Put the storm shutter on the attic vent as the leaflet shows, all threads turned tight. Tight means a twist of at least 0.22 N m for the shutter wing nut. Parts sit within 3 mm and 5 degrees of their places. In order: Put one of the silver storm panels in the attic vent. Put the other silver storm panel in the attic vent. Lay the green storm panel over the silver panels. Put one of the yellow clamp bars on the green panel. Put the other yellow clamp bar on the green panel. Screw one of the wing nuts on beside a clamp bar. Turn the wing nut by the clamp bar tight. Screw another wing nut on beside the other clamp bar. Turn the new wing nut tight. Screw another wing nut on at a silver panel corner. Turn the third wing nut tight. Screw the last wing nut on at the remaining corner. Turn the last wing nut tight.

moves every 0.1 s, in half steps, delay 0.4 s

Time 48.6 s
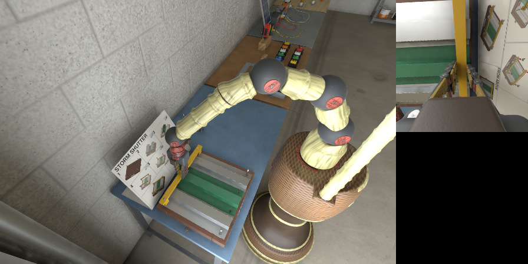C548 R470729391500600500413500549025e551592392

R504500500
hold
R502498501
R502496501
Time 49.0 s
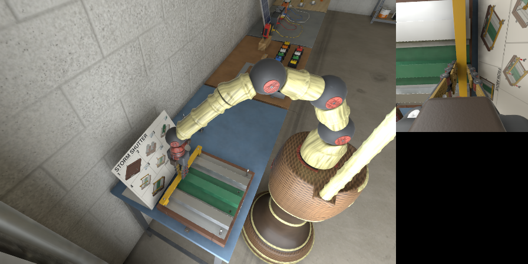C548 R470730391500600500413500549025e551593393

hold
hold
R502500501503500499517
R503506499
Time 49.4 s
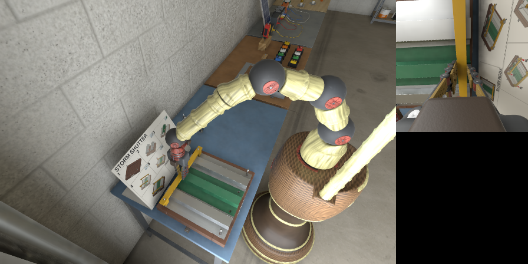C548 R470731391501600500413500549025e551593392

R503506499503500499500
R502498501
hold
hold
hold
